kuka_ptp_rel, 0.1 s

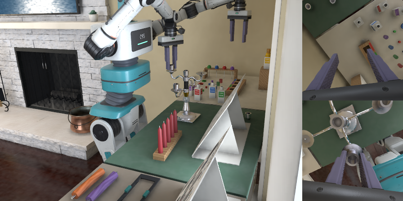R joints 137 -12 -104 100 -44 65 129, 248 119 1063, 0 0 -100, -57 -82 0, 30. L joints 122 50 -111 53 -76 106 -112, 520 480 1159, 0 0 -100, -92 39 0, 70. Torso joints 399. Base. Camera 857 -1291 1426, -44 83 -34, 89 45 -5

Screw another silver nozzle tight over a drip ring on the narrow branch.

R: PTP_REL {A1 -0.05, A2 -0.02, A3 0.03, A4 -0.07, A5 0.03, A6 0.10, A7 -0.16}
R: GRIP(43.7)
L: PTP_REL {A1 0.05, A2 0.07, A3 0.00, A4 0.11, A5 -0.01, A6 0.01, A7 0.04}
